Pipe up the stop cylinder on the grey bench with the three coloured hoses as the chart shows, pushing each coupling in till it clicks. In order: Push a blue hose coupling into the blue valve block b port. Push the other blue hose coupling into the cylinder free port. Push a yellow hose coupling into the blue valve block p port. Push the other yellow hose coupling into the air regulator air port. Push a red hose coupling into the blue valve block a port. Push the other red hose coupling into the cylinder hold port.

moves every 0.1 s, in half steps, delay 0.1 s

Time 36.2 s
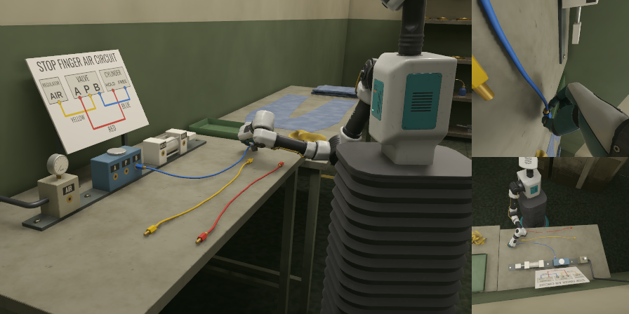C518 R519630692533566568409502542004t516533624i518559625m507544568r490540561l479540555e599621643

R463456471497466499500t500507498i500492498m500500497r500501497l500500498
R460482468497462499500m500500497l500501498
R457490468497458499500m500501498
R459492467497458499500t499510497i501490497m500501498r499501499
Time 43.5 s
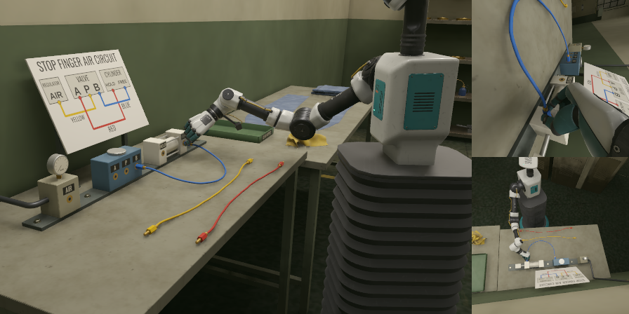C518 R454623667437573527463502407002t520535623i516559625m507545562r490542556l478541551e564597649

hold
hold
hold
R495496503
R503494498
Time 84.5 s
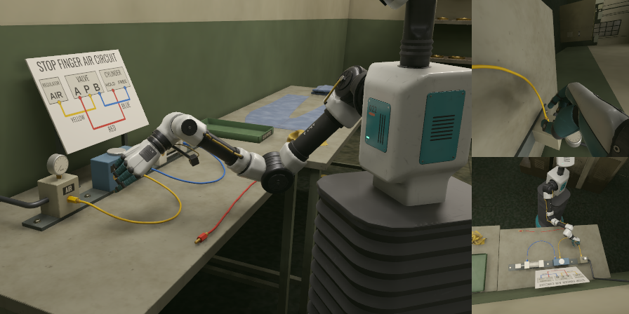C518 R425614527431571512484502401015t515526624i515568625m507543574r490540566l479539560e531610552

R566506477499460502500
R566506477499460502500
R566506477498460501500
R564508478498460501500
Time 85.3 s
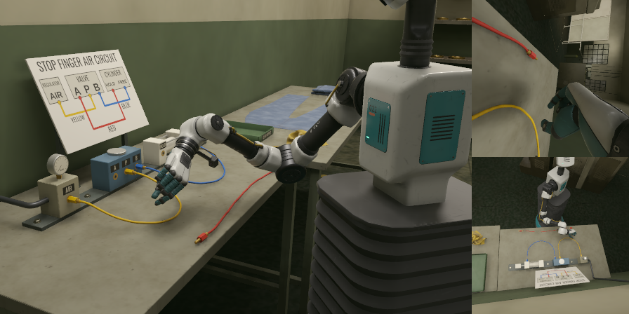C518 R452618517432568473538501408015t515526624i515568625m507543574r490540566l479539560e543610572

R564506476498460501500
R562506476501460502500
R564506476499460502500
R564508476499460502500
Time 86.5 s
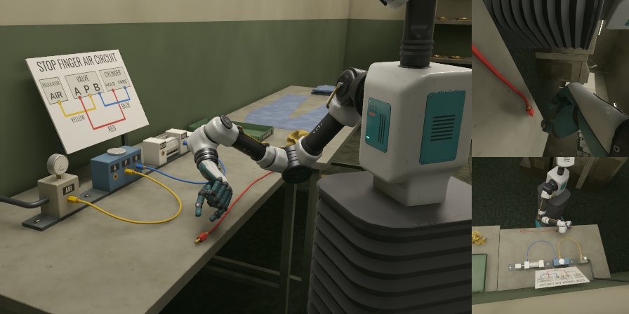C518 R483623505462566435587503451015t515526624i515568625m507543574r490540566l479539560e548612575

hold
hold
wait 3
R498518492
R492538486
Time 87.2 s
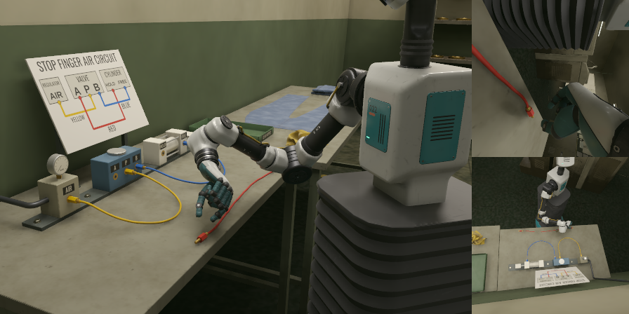C518 R483623505462566435588503452015t515526624i515568625m507543574r490540566l479539560e548612575

R491550484500498500500
R494548487t500504500i500496500
R498542494
R501530498i500496500
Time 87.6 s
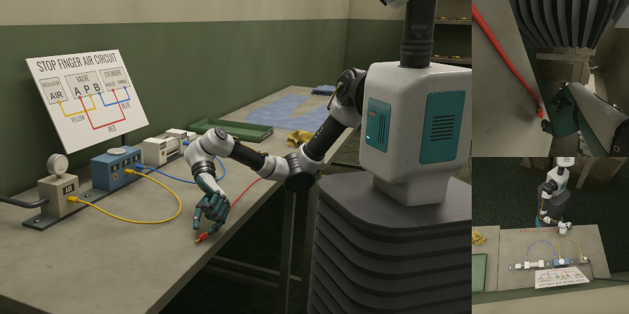C518 R482632502463565434588502453014t515526624i515567625m507543574r490540566l479539560e549616567

R502514499t500503500i500496500
Rt500503500i500496500
R502504499i501496500
Rt500503500i501495500
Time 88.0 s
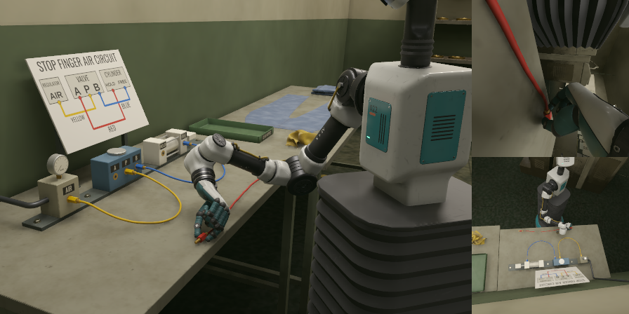C518 R482636502463565434588502453007t515531624i515563625m507543574r490540566l479539560e550617565

R500504500t500501500i501497499
Rt501509498i502490497m500500498r500501498l500500498
Rt501515495i503484494m500500497r500500497
R500490500t501517494i503481493l501500497
R498466501i503480493m500500497r500500497
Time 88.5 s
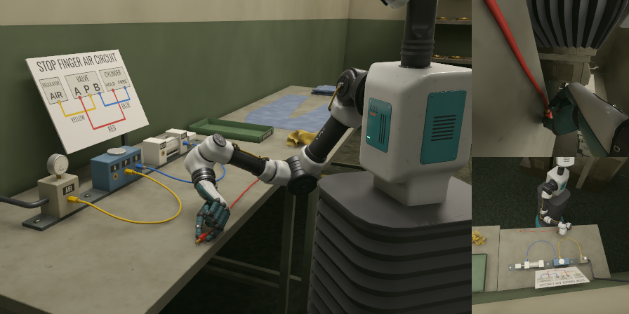C518 R482636502463565434588502453004t515533624i515562625m507543572r490540565l479539558e550617565

R493436506501506502500t501513496i503484495m500500497r500500497l501501497
R486420516500514500500t500508498i501491497m500500497
R475428530502524499500t500507498i501493498m500500497r500500497l500500498
R464458541501530498500t500508498m500500497l500500498
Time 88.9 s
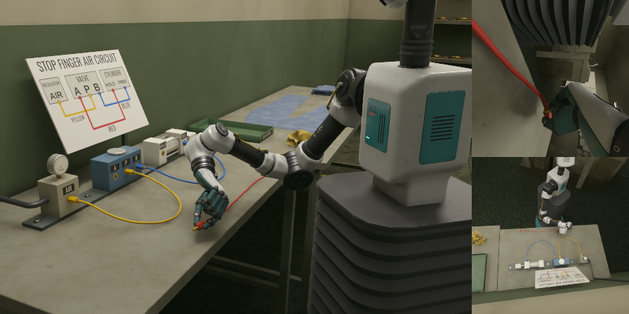C518 R480626504460566436586503449004t516532624i516560625m507543569r490540561l479540555e547614571

R456482550499536498500m500500497r500501497l500500498
R452492551499538498500m500500497l500501498
R454492550499538498500m500500497r500501498
R454490550501540498500i501493498m500501498r500501498l500501499
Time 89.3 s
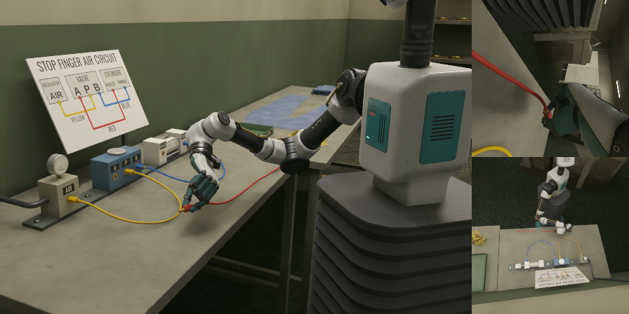C518 R471620514447567448571501430005t516532624i516560625m507544565r490541558l479540553e547606583

R454492550502540499500t500509497i501492497l500501499
R451490549502538499500r500501499
R451492549500538500500t500511497i502490497r500502499
R451490549499540498500t500509498i501492498m500501499
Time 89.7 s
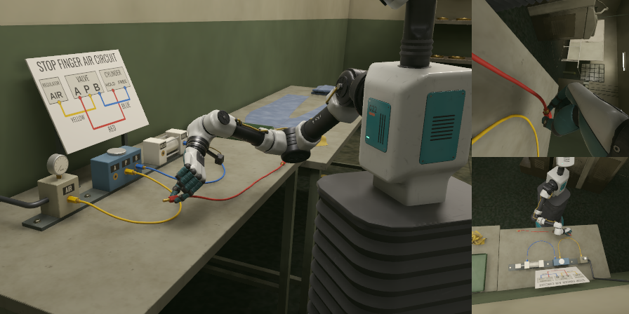C518 R460619525436568464550501413005t516532624i516560625m507544563r490542557l478541551e548600590

R451492549501540498500
R451490549502538499500t500507498i501493498
R451490547502538499500t500509497i502491497
R451490549502538499500t500511496i502489496
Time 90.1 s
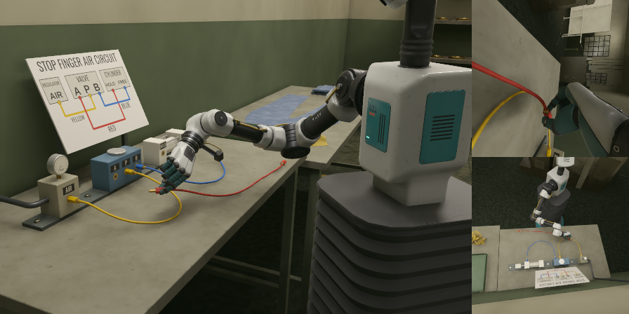C518 R450618536430569482525500403005t516533624i516560625m507545562r490543556l478541551e548598593

R451490549501540498500t500513496i502487496
R449492549501540498500t501515495i502486495
R449492548502540499500t501517494i503485494
R451492547502538499500t501518494i503484494
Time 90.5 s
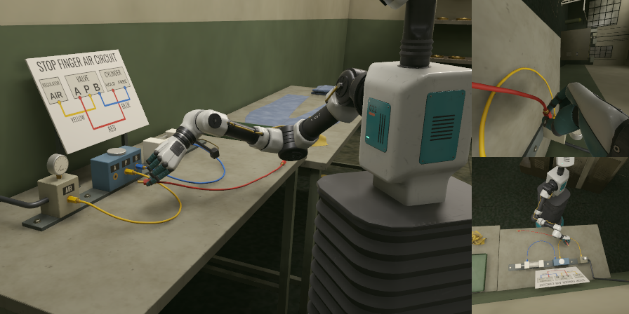C518 R439617547429571502497501400005t516533624i516559625m507545562r490543556l478541551e546599590

R451490547501538498500
R453490546501536498500
R459490539502532499500
R471494529502524499500
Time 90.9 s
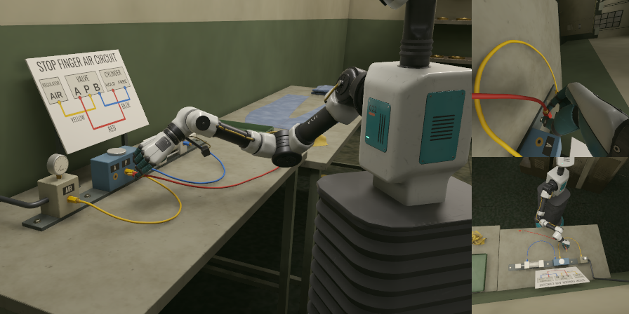C518 R429616558434572521472502404005t516533624i517559625m507545562r490543556l478541551e540602583

R482494517502516499500
Rt501515495i501487495
R500494500t501510497i500492498
Rt501508498i500494499
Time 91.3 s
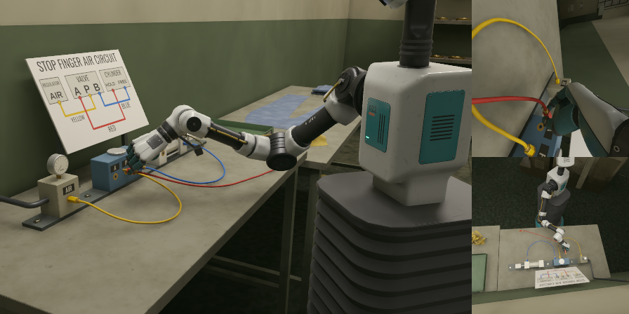C518 R424615563437572529460503408005t516533624i517559625m507545562r490543556l478541551e537603578

Ri500494498
hold
Rt500508498i501492498
hold
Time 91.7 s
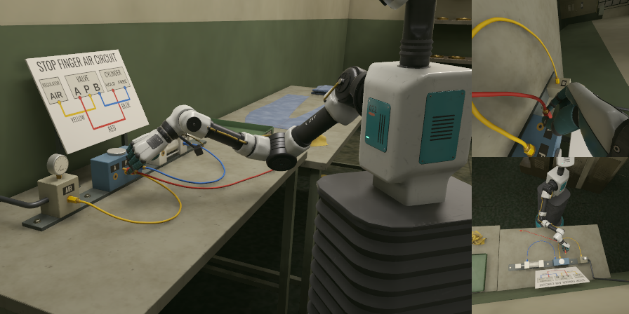C518 R424615563437572529460503408005t516533624i516560625m507545562r490543556l478541551e537603578

hold
hold
hold
hold
R495510505499502498500
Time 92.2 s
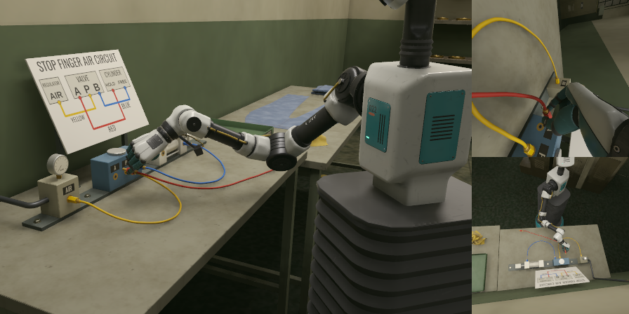C518 R424615563437572529460503408005t516532624i516560626m507545562r490543556l478541551e537603578

R489524513499502496500
R482532517496502495500
R480528518496500495500
R482520516
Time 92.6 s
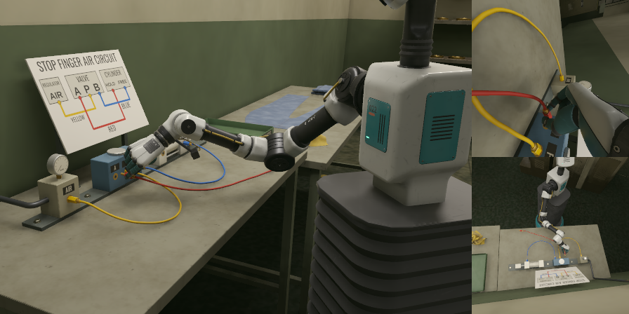C518 R421621566440574529459502409005t516532624i516560626m507545562r490543556l478541551e535603577

R484510511
R488502508
R489496505
R490494503
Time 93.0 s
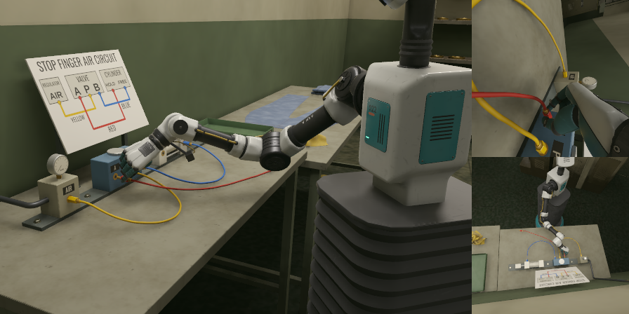C518 R417624568440575528460502408005t516532624i516560626m507545562r490543556l478541551e532601574

R492496502
R494496502
R495496504
R497494503
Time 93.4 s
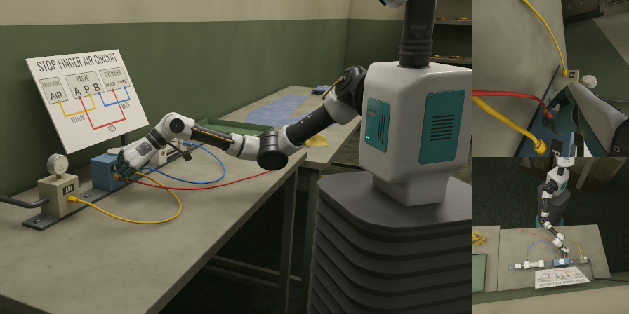C518 R415624569440575528460502408005t516532624i516560626m507545562r490543556l478541551e530600573

R499494502
R499496502t500510497i501491497
Rt500512496i501489496
Rt501514495i502488495
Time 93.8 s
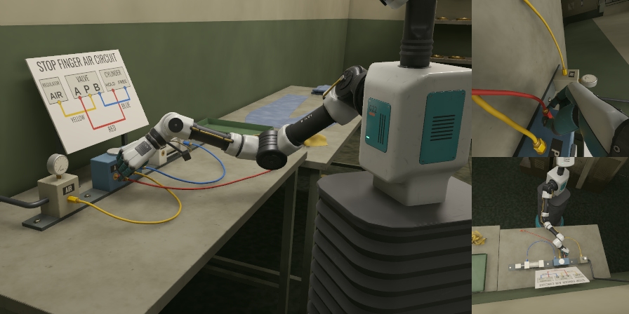C518 R415624569440575528460502408005t516533624i516559626m507545562r490543556l478541551e529600573

Rt500516495i502486495
Rt501517494i503485494
R500494500t501518494i503484494
R499494502
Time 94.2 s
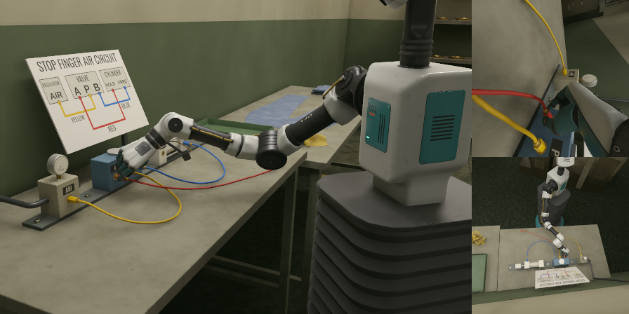C518 R415624569440575528460502408004t517533624i516559625m507545562r490543556l478541551e529600573

R499494502t500518494
R497494503
R495494504
R493496504
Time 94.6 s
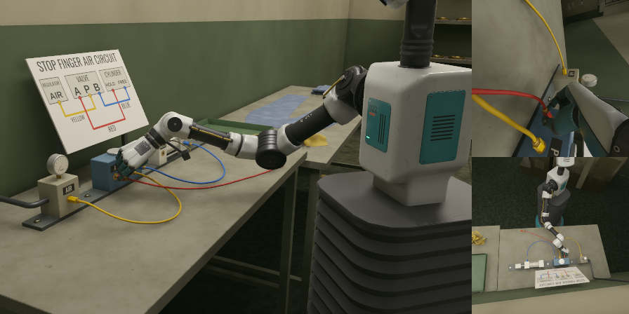C518 R414623570440575528460502408004t517533624i517559625m507545562r490543556l478541551e528599573

hold
hold
hold
Rt501522492i503480492m500500501
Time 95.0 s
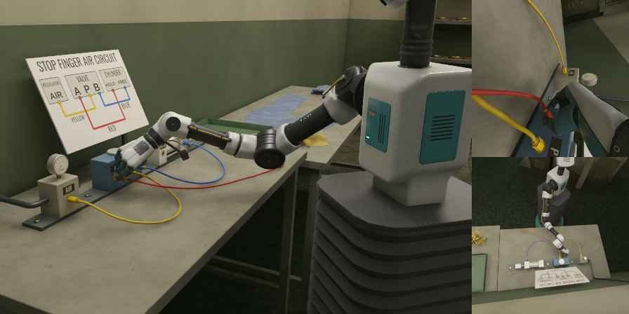C518 R413624570440575528460502408004t517534624i517559625m507545562r490543556l478541551e528599572

Rt502533484i505469484r500500501
R498496501t503538480i506464480
R499496502t503538479i505463478r499500500
R495494504500498500500
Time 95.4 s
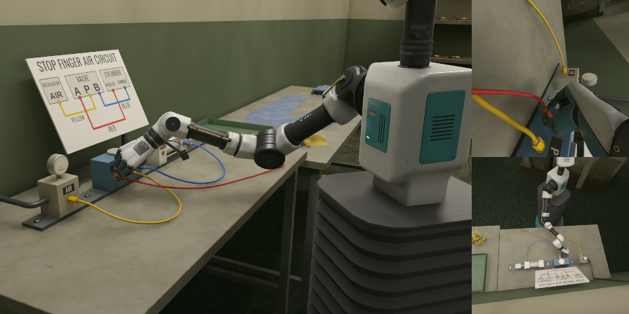C518 R413624570440575528460502408003t517535624i517559625m507545563r490543557l478541551e527599572

R493494506t503537480
R490494507499500498500m500500499
R488494508499504498500
R488494508502506499500
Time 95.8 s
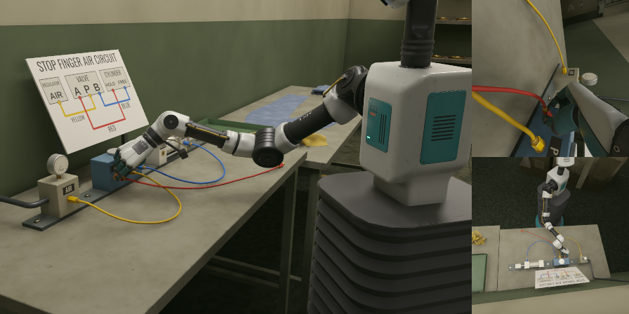C518 R412623571441576527461502408002t518535623i517559625m507545563r489543556l478541551e526598571

R486496508504506505500
R484498511504502507500
R485498514504498507500
R487496512501498504500
